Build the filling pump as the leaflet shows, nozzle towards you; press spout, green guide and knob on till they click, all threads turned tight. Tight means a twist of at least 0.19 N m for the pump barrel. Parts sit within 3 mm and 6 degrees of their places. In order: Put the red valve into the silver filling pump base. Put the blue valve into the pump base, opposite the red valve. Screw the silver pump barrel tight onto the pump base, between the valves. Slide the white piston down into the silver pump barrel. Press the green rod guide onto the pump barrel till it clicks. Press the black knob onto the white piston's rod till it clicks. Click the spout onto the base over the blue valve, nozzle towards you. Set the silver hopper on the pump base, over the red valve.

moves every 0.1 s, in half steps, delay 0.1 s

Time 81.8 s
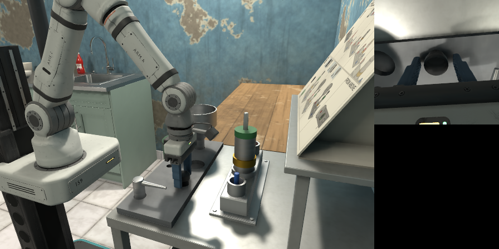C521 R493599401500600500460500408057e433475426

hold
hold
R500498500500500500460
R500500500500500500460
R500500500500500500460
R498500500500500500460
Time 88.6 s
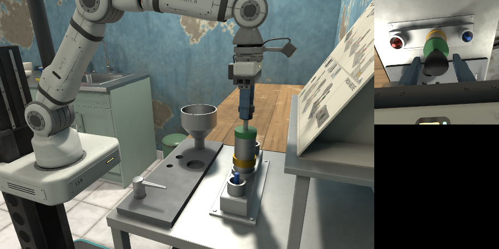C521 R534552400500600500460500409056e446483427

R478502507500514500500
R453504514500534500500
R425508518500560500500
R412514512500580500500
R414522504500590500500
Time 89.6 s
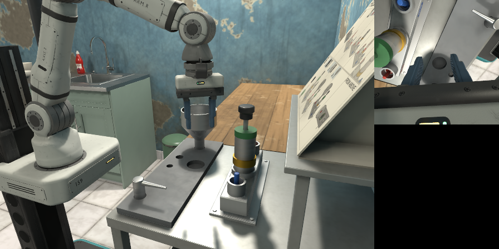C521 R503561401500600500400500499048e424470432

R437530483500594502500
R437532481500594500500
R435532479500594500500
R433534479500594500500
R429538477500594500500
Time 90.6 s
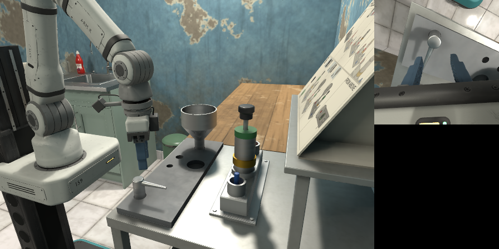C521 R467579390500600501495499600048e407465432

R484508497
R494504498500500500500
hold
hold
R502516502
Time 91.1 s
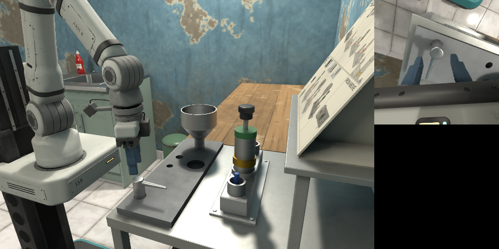C521 R464581389500600500498500600048e406464432

R502536502
R500554500
R500558500
R498552500
R500542500
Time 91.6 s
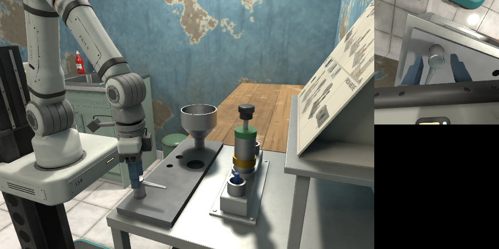C521 R464592389500600500498500600048e411466428

R500528500
R500516500
hold
R500502500
R500500500500500500460
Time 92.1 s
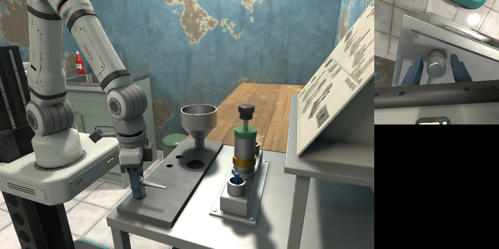C521 R464597389500600500498500600048e416468424

R500500502500500500460
R498500500500500500460
R498500500500500500460
R500500500500500500464
hold
hold
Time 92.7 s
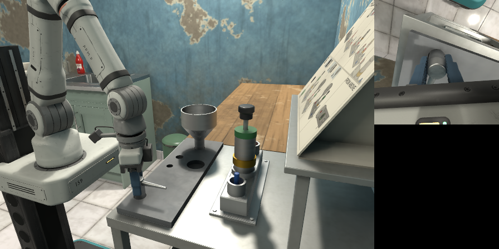C521 R464597389500600500498500600029e416468424

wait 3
R500476500500498500500
R502452500500492500500
R514430497500462500500
R530424495500430500500
R546432490500414500500
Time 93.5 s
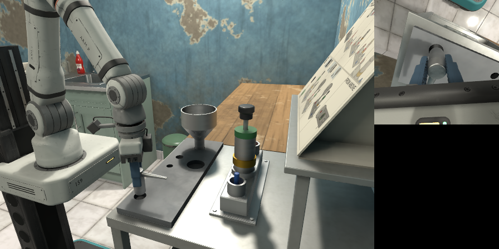C521 R465589389500600500487500599029e411466428

R552450490500410500500
R554464489500408500500
R554472491500408500500
R552476492500408500500
R552480490500408500500
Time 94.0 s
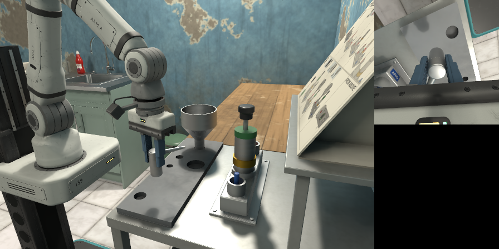C521 R478576387500600500419500559029e413467428

R554484489500406500500
R554486489500406500500
R552486492500406500500
R554488491502408500500
R556490491502408500500
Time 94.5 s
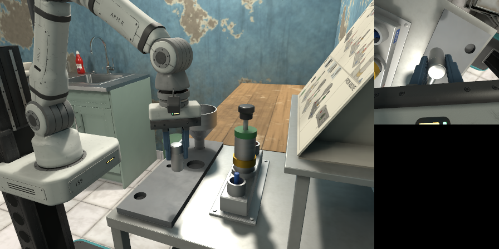C521 R492572384500600500402499479029e421470425

R556492489500408500500
R558492489500408498500
R562492489500408498500
R569496487500408500500
R573498487500412500500
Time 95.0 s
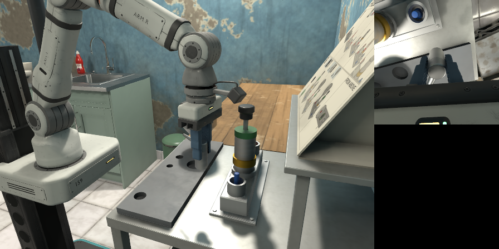C521 R507570382500600500450500414029e432475422

R572500489500430500500
R564502489500452498500
R548502492500474498500
R530502495
R512500497
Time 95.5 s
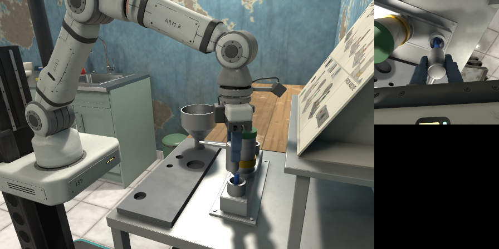C521 R524570379500600500502500400029e444485417

hold
hold
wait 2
R502502500
R504504500
R504508500
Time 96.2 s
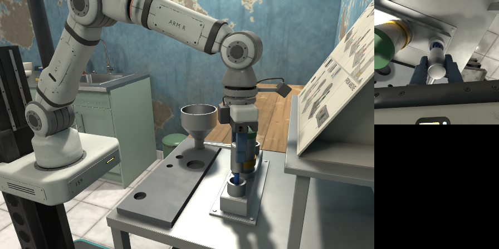C521 R525570378500600500502500400029e446486417

R500510500
R498510500
R498510500
R500510500
R500510500
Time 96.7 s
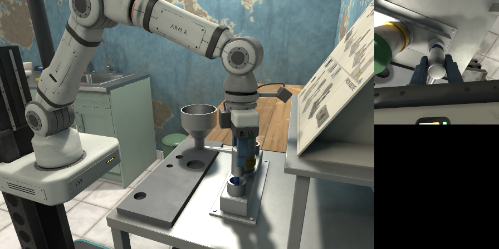C521 R526573378500600500502500400029e447487417

R500510500
R500510500
R500510500
R498510500
R498510500
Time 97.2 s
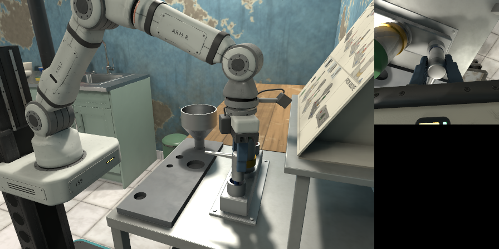C521 R526576378500600500502500400029e447487416

R498510500
R500512502
R500512502
R500508500
R500504500
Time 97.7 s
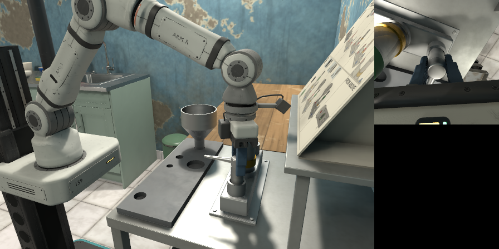C521 R526579378500600500502500400029e448488416

hold
R500498500
hold
R500502500
R500510500
R500518500
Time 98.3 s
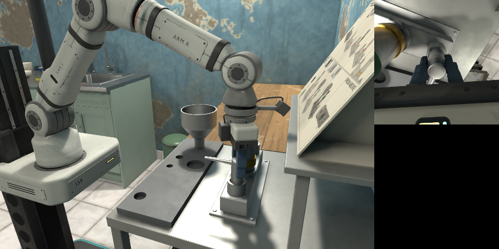C521 R526580378500600500502500400029e448488416

R500524500
R500522500
R500528500
R500532500
hold
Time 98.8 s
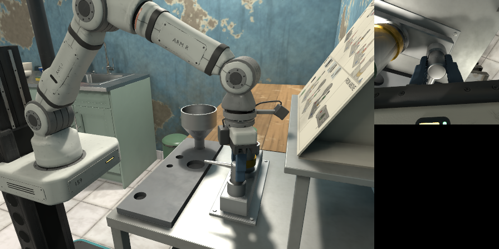C521 R526582378501600500502500400029e449489415

R502530500
R502526500500500502500
hold
hold
R502510500
R502498500
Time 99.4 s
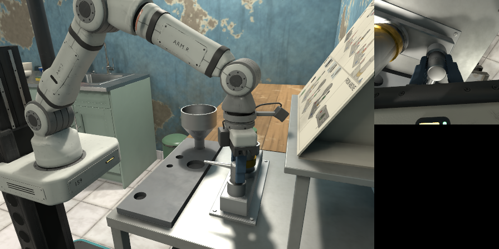C521 R526583378501600500503500400029e449489415

R502494500
R502494500500500502518
hold
hold
hold
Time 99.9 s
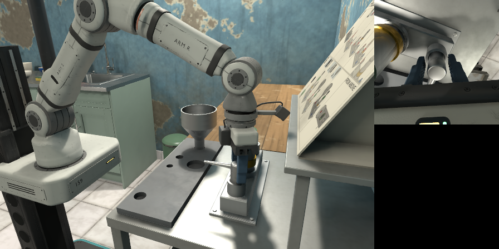C521 R526583378500600500503500400044e449489416

hold
hold
R476492503500502500500
R450482510500506500500
R431464533500510500500
R431454559500516500479
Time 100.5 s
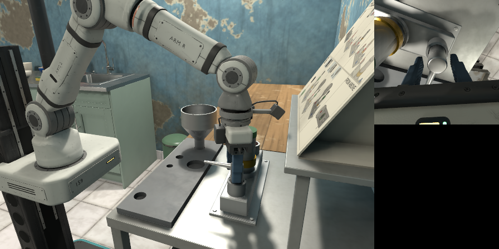C521 R523582379500600500502500400047e445486417

R442450581500520500500
R454450592500522500500
R469452600500522500500
R479454605500522502500
R485456609502522502500
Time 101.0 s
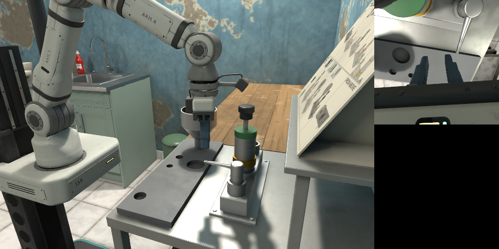C521 R508569399501600499484499401026e429472430

R489460609502522500500
R489464609502522500500
R489468611500520500500
R489478607500516500500
R489484597502510500500
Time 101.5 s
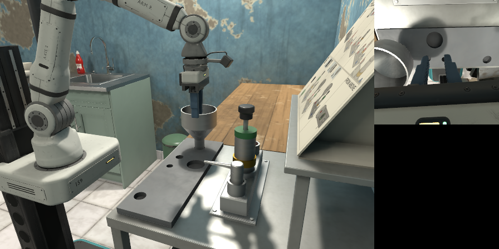C521 R504559428500600499465499407026e419467441

R487492571
R490498545502502502500
R495502520
hold
hold
